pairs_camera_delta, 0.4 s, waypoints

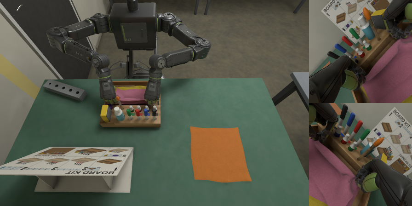R -218 -13 845, 2 51 86, 19 84 -50, 0, tips 19 40 123, 23 54 125, 6 46 125, -10 43 56, -22 41 51. L -24 -9 837, 2 51 86, 26 -83 49, 0, tips 17 -36 123, 25 -48 125, 5 -45 122, -10 -43 56, -22 -41 51. Base. Camera 760, -2 -51 -86

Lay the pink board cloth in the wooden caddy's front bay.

R: position x=-1 y=+0 z=+1 rotation rx=+0.0 ry=+0.0 rz=+0.1 thumb thumb_x=-3 thumb_y=+0 thumb_z=-1 index index_x=+0 index_y=+3 index_z=-1 middle middle_x=+1 middle_y=+8 middle_z=-1 ring ring_x=+0 ring_y=-1 ring_z=+3 little little_x=+0 little_y=-1 little_z=+3 | L: position x=+0 y=-1 z=+1 thumb thumb_x=-1 thumb_y=-3 thumb_z=-1 index index_x=-1 index_y=-6 index_z=+0 middle middle_x=+1 middle_y=-11 middle_z=+2 ring ring_x=+0 ring_y=+4 ring_z=+4 little little_x=+0 little_y=+1 little_z=+3 | base forward=+0 left=-1 turn_left=+0.0
